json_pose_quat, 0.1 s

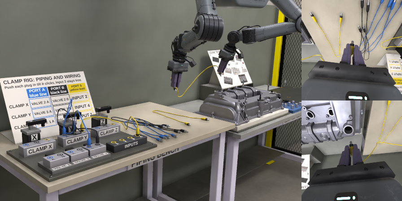R 207 -206 254, 35 4 -94, -11 99 0, 12. L 189 203 216, 16 -1 -99, 15 99 2, 12. Base. Camera -996 1510 537, 70 -68 -22, -69 -72 2
{"right": {"position": [0.207, -0.206, 0.254], "rotation": [0.179, -0.053, 0.982, 0.009], "gripper": 0.012}, "left": {"position": [0.189, 0.203, 0.216], "rotation": [0.081, 0.078, 0.994, 0.003], "gripper": 0.012}, "base": [0.000, 0.000, 0.000]}

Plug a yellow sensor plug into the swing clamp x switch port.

{"right": {"position": [0.208, -0.207, 0.254], "rotation": [0.179, -0.054, 0.982, 0.008], "gripper": 0.000}, "left": {"position": [0.203, 0.205, 0.241], "rotation": [0.150, 0.061, 0.987, -0.006], "gripper": 0.000}}
